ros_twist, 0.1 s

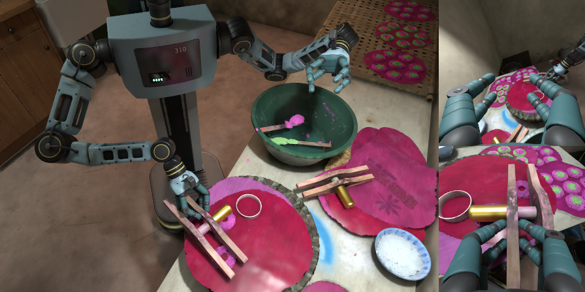R 492 -16 124, 66 29 -69, 43 -90 3, 16, tips 19 -15 131, 19 17 131, -19 18 132, -19 -14 131. L 370 389 427, 71 -69 -12, -68 -65 -34, 53, tips 19 35 131, 19 -34 131, -19 -34 131, -19 35 131. Camera 879 -62 917, -60 18 -78, 29 96 -1

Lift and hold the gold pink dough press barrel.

right_twist: {linear: {x: 0.000, y: 0.001, z: 0.060}, angular: {x: 0.00, y: 0.00, z: 0.00}}
right_gripper: {position: 0.000}
right_thumb: {thumb_x: 0.000, thumb_y: 0.130, thumb_z: -0.065}
right_index: {index_x: 0.000, index_y: -0.182, index_z: -0.101}
right_middle: {middle_x: 0.000, middle_y: -0.179, middle_z: -0.103}
right_ring: {ring_x: 0.000, ring_y: 0.152, ring_z: -0.108}
left_twist: {linear: {x: 0.063, y: -0.059, z: -0.033}, angular: {x: 0.39, y: 0.00, z: -0.20}}
left_gripper: {position: 0.053}
left_thumb: {thumb_x: 0.000, thumb_y: 0.000, thumb_z: 0.000}
left_index: {index_x: 0.000, index_y: 0.000, index_z: 0.000}
left_middle: {middle_x: 0.000, middle_y: 0.000, middle_z: 0.000}
left_ring: {ring_x: 0.000, ring_y: 0.000, ring_z: 0.000}
